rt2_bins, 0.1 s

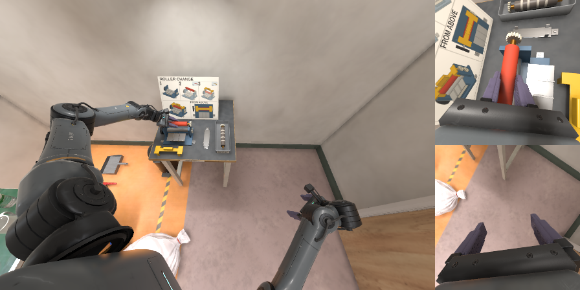R 554 -104 157, 6 32 -95, 100 -4 5, 94. L 429 707 119, 62 -18 -76, -64 -68 -36, 31. Base. Head 48 58. Camera 207 51 854, 36 40 -84, 74 -67 0

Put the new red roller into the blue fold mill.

0 128 128 128 128 128 128 0 128 128 126 128 128 128 255 128 128 128 128 128
